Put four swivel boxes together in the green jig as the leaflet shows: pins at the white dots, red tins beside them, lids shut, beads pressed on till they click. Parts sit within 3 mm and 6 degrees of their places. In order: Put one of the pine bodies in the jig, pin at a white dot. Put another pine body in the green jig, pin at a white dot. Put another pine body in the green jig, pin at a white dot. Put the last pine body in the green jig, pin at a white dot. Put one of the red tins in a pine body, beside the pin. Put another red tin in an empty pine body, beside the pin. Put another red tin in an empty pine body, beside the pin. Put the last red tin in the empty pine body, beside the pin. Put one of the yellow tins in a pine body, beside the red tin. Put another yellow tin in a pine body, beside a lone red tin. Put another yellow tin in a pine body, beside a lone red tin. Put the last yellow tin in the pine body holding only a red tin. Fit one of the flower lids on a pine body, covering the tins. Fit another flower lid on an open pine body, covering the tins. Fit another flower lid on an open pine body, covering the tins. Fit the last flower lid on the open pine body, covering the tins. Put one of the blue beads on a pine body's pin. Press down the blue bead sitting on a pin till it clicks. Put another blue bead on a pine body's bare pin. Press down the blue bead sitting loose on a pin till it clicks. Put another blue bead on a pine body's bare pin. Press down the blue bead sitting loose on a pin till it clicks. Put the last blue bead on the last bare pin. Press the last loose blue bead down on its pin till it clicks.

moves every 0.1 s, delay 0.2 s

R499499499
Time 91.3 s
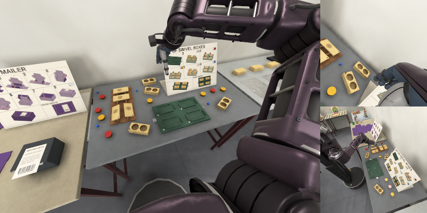C549 R504558355500600500467500594081t513490603i518589604m503590605r489590602l476588586e574518306

hold
Ri501500500r500491501l500498501
Rm501500500r500464495l502480506
Ri502500500m502500500r502446473l505455497
Rr502457456l506449473
Rl503468461
Rl502490471
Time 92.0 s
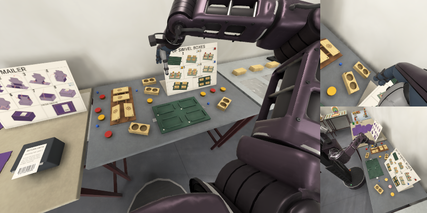C549 R504558355500600500467500594081t513490603i519589604m505590605r490542587l479553589e574518306

Rl500500486
Rr500501496
R499500498l500501498
R495502497498500503500l500500499
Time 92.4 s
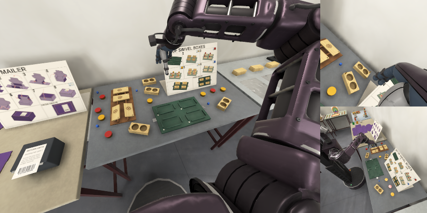C549 R504558355500600500467500594081t513489603i520589604m505590605r491533559l482532552e574518306

R489504494494501508500
R483507490490502514500
R477507487486503519500
R471506484481505524500
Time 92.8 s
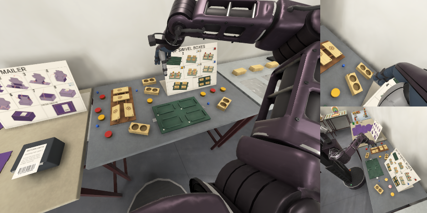C549 R500560353489599492468504595081t513489603i520589604m505590605r491534556l482533550e575520307

R467503482476507528500e503523509
R466497481471510532500e505528509
R468490482465513536500e508531507
R471481487460516539500e509532505
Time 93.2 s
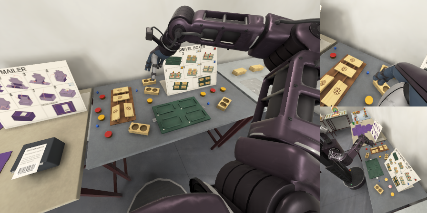C549 R485561345450579465472524593081t513489603i520589604m505590605r491534556l482532550e576529311

R478473496455519541500e509536504
R488467508450521542500e511538501
R502466522446523542500e513536497
R516467536441525544500e514536494
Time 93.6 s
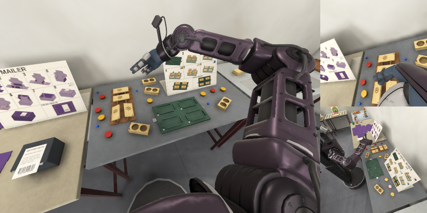C549 R475550342414519453471558576081t513489603i520589604m505590605r491534556l482532550e579543312

R532474549439525544500
R548487559437526544500
R562502564436526544500
R573519564436527545500
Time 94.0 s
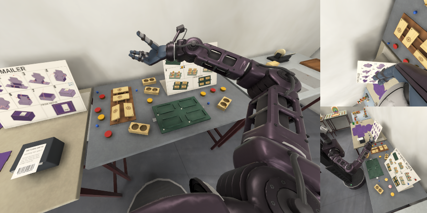C549 R485535361420440506444578528081t513489603i520589604m505590605r491534556l482532550e585556309

R582536559437528546500
R585550547441528545500
R586560534444528545500
R582565519447529544500
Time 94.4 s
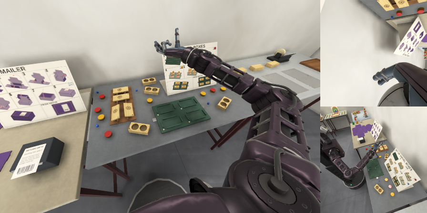C549 R518546389481451585407537500081t513489603i520589604m505590605r491534556l482532550e592567301

R575567505451529542500
R566565492455529539500e514502480
R556558483460529535500e512501482
R548551476463528531500e511498484
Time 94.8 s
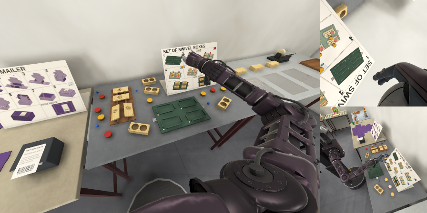C549 R554576396528527592407485532081t513489603i520589604m505590605r491534556l482532550e599570291

R540542471466527526500e510495486
R533532469470524521500e508494489
R526523469474521517500e507494490
R519516471477517513500e506494491
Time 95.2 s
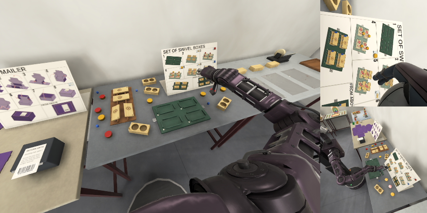C549 R573599385533580551437479575081t513489603i520589604m505590605r491534556l482532550e603569285

R513509475481513509500e504494495
R508505481486509507500e503495496
R505503486490506505500e502497497
R502501492494503502500
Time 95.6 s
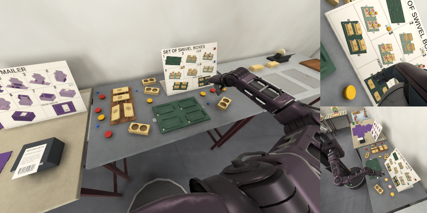C549 R581605373525595517459495591081t513489603i520589604m505590605r491534556l482532550e605566282

hold
R499499499
hold
hold
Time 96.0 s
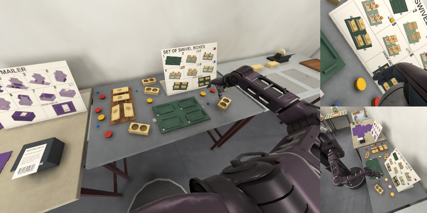C549 R582606369522597509462500593081t513489603i520589604m505590605r491534556l482532550e605566282

hold
hold
R498499499
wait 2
R500500499t500501500i500499500m500499500
R509501499500496500500t500505501i500492501m500495500
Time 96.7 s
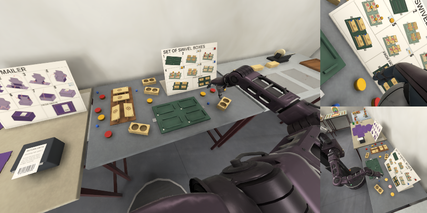C549 R581606369522597509462500593081t513489603i520589604m505590605r491534556l482532550e605566282

R519503500500492500500t500504501
R529505500500488500500t500507501m500495500
R536505500500486500500m500495500e504475497
R543505500501484500500t500512502i500495501m500495501r500500499l501500499
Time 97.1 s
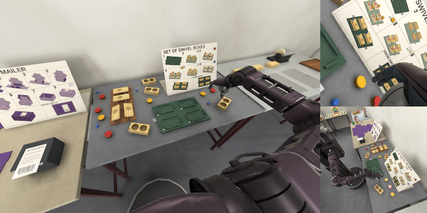C549 R587607369521597510455500589077t513493604i520581605m505585605r491534556l482532550e607560280

R545506501501484499500t500501500i500499500m500498500l501500500e497520502
R538511500500485499500t500511501i500494501m500495500r500500499l501500499e492539507
R529513499500487500500t500496499i500502499m500500499l500501500
R519514499500491500500m500501500
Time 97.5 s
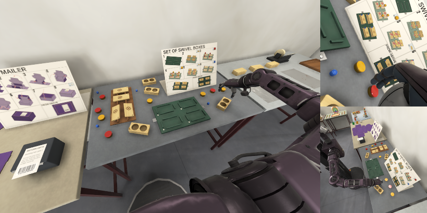C549 R605610370519597516436500577065t513501605i520578606m505580606r491534555l482532550e606564282

R510514499499494499500l500500501
R504509499i500502500
R500503499500499499500
R499500499
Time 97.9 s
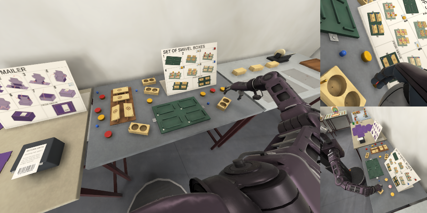C549 R613616370516597518427500569069t513499605i520580605m505581605r491534555l482533550e602571286

hold
R497500499
R490505498
R484511497500501500500
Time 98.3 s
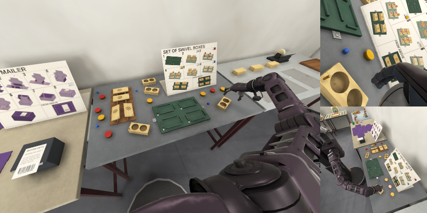C549 R613616370517597518427500568070t513498605i520581605m505581605r491534555l482533550e602571286

R485517497
R489520498
R493520499
R497517499
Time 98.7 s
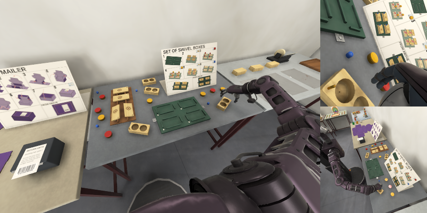C549 R608622369517597518428500569070t513498605i520581605m505581605r491534555l482533550e603573283

R499514499
R499510499
hold
R499501499
